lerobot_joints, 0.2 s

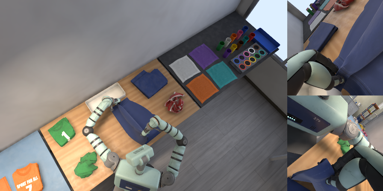R joints 116 35 -49 90 -86 114 92, 408 44 1006, -3 3 -100, -80 60 4, 0, tips 9 25 104, 17 36 103, 3 39 106. L joints 80 85 -44 83 126 -80 4, 641 370 874, -3 2 -100, -80 60 4, 1, tips 14 -33 104, 17 -48 105, 4 -46 105. Torso joints 83. Base. Camera 39 33 2662, 39 7 -92, 29 -95 5
{"right_j1.pos": 116.3, "right_j2.pos": 35.2, "right_j3.pos": -48.6, "right_j4.pos": 89.8, "right_j5.pos": -85.5, "right_j6.pos": 114.5, "right_j7.pos": 91.8, "right_grip.pos": 0, "right_thumb_x.pos": 9.3, "right_thumb_y.pos": 24.9, "right_thumb_z.pos": 103.7, "right_index_x.pos": 17.2, "right_index_y.pos": 35.7, "right_index_z.pos": 103.1, "right_middle_x.pos": 2.9, "right_middle_y.pos": 39.0, "right_middle_z.pos": 105.8, "left_j1.pos": 80.2, "left_j2.pos": 84.6, "left_j3.pos": -43.8, "left_j4.pos": 82.7, "left_j5.pos": 125.6, "left_j6.pos": -80.3, "left_j7.pos": 3.7, "left_grip.pos": 1, "left_thumb_x.pos": 13.9, "left_thumb_y.pos": -33.4, "left_thumb_z.pos": 104.1, "left_index_x.pos": 16.7, "left_index_y.pos": -47.8, "left_index_z.pos": 104.7, "left_middle_x.pos": 3.7, "left_middle_y.pos": -46.1, "left_middle_z.pos": 104.9, "t1.pos": 83.1, "forward.pos": 0.0, "left.pos": 0.0, "turn_left.pos": 0.0}

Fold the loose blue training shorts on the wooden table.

{"right_j1.pos": 115.8, "right_j2.pos": 36.8, "right_j3.pos": -50.1, "right_j4.pos": 86.0, "right_j5.pos": -85.3, "right_j6.pos": 117.0, "right_j7.pos": 85.1, "right_grip.pos": 0, "right_thumb_x.pos": 17.3, "right_thumb_y.pos": 61.1, "right_thumb_z.pos": 86.4, "right_index_x.pos": 14.2, "right_index_y.pos": 15.7, "right_index_z.pos": 89.6, "right_middle_x.pos": 5.4, "right_middle_y.pos": 25.3, "right_middle_z.pos": 97.2, "left_j1.pos": 82.4, "left_j2.pos": 82.3, "left_j3.pos": -45.0, "left_j4.pos": 80.2, "left_j5.pos": 124.4, "left_j6.pos": -82.7, "left_j7.pos": 5.2, "left_grip.pos": 0, "left_thumb_x.pos": 18.4, "left_thumb_y.pos": -66.8, "left_thumb_z.pos": 83.0, "left_index_x.pos": 16.6, "left_index_y.pos": -25.6, "left_index_z.pos": 93.0, "left_middle_x.pos": 4.6, "left_middle_y.pos": -33.3, "left_middle_z.pos": 97.5, "t1.pos": 83.2, "forward.pos": 0.1, "left.pos": -0.1, "turn_left.pos": 0.0}
